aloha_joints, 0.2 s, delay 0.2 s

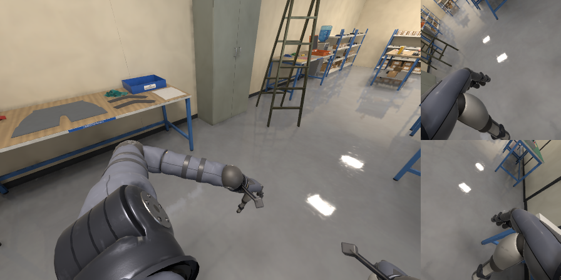R joints 63 28 -86 105 -152 79 -99, 534 -52 890, 0 0 -100, 100 0 0, 96, tips 15 -12 123, 21 106 124, 4 106 125, -13 107 122, -28 104 102. L joints 23 71 -46 122 33 -57 56, 462 315 888, 0 0 -100, -100 0 0, 96, tips 15 12 123, 21 -106 124, 4 -106 125, -13 -107 122, -28 -104 102. Torso joints 743. Base. Head 55 35. Camera 101 73 1472, 47 67 -57, 82 -57 0
[0.395, 1.243, -0.803, 2.130, 0.578, -1.001, 0.979, 1.00, 0.015, 0.012, 0.123, 0.021, -0.106, 0.124, 0.004, -0.106, 0.125, -0.013, -0.107, 0.122, -0.028, -0.104, 0.102, 1.103, 0.491, -1.507, 1.824, -2.646, 1.387, -1.734, 1.00, 0.015, -0.012, 0.123, 0.021, 0.106, 0.124, 0.004, 0.106, 0.125, -0.013, 0.107, 0.122, -0.028, 0.104, 0.102, 0.743, 0.000, 0.000, 0.000, 0.959, 0.610]

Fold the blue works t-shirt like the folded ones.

[0.398, 1.241, -0.802, 2.129, 0.580, -1.004, 0.977, 1.00, 0.015, 0.012, 0.123, 0.021, -0.106, 0.124, 0.004, -0.106, 0.125, -0.013, -0.107, 0.122, -0.028, -0.104, 0.102, 1.102, 0.493, -1.507, 1.826, -2.646, 1.386, -1.733, 1.00, 0.015, -0.012, 0.123, 0.021, 0.106, 0.124, 0.004, 0.106, 0.125, -0.013, 0.107, 0.122, -0.028, 0.104, 0.102, 0.743, 0.000, 0.000, -0.199, 0.958, 0.610]
